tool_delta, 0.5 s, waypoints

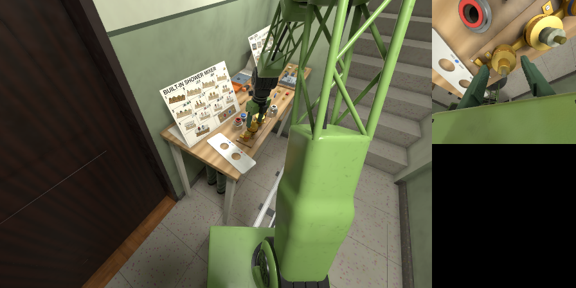R 194 560 626, 0 100 0, 84 0 54, 64. Camera 641, 0 75 66, 100 0 0

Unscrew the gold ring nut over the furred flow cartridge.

R527566448500500521500
